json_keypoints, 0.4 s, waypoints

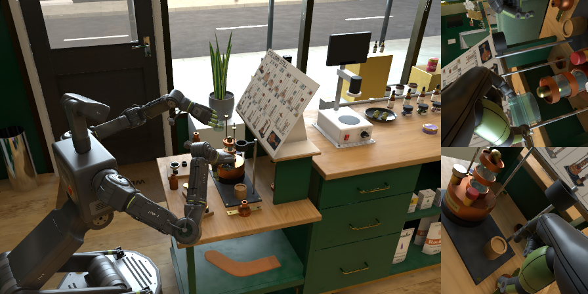R 479 -313 175, 17 3 -98, 97 18 17, 40, tips 15 9 124, 15 85 125, 6 43 74, -10 40 66, -22 40 60. L 600 -107 285, 83 -11 -54, 13 99 0, 28, tips 15 -17 124, 15 -75 125, 7 -45 63, -10 -43 56, -22 -42 51. Base. Camera -321 -1377 1074, 51 70 -50, 80 -60 -1
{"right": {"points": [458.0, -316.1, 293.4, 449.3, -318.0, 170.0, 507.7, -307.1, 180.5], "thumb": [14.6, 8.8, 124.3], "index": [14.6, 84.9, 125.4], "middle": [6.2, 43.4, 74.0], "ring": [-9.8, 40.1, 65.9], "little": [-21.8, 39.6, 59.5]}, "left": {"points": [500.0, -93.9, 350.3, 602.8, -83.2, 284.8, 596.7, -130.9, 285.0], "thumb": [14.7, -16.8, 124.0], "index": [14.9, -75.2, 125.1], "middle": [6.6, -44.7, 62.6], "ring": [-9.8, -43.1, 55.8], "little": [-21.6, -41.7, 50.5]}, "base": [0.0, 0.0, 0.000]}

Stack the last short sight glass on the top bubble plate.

{"right": {"points": [458.0, -315.9, 293.5, 449.2, -317.8, 170.1, 507.8, -306.9, 180.6], "thumb": [14.6, 8.2, 124.3], "index": [14.6, 84.8, 125.4], "middle": [6.2, 43.4, 74.1], "ring": [-9.8, 40.0, 65.4], "little": [-21.6, 39.6, 59.6]}, "left": {"points": [528.8, -124.4, 330.5, 632.4, -137.4, 269.0, 623.4, -168.7, 269.2], "thumb": [16.0, -37.6, 119.9], "index": [17.1, -55.5, 121.1], "middle": [6.6, -44.7, 62.5], "ring": [-10.2, -42.5, 56.0], "little": [-21.1, -41.3, 50.8]}}
